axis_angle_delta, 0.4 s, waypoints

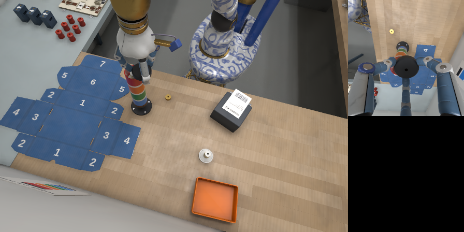R 544 -103 295, 0 -1 -100, 97 -23 0, 50, tips 0 -32 146, 29 17 146, -29 16 146. Base. Camera 797 107 718, -37 -14 -92, -46 88 5

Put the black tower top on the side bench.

position: 1.3 5.7 -15.4; rotation: -0.01 -0.03 1.00 7.9; gripper: 3.5; thumb: 0.0 1.1 -0.3; index: -1.3 -0.8 -0.5; middle: 1.4 -0.8 -0.5
